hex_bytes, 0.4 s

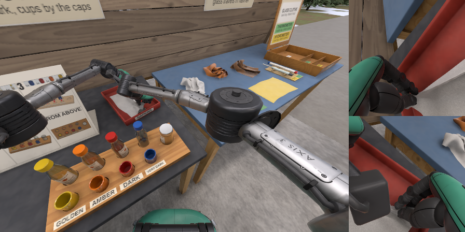R -179 401 467, -31 94 14, 52 4 85, 0, tips 17 42 125, 28 50 125, 7 51 127, -11 43 56, -22 42 51. L -304 397 612, -39 88 28, -63 -3 -77, 0, tips 15 -37 126, 25 -48 125, 8 -48 126, -10 -44 55, -22 -42 51. Base. Head 0 38. Camera 448, 0 73 68, 100 0 0

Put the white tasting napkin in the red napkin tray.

7868E989C7C27FB7F0FEE80080080080080080080080080080080080080080080087A71F89B82E810801FFF800800800800800800800800800800800800800800800800800800800800
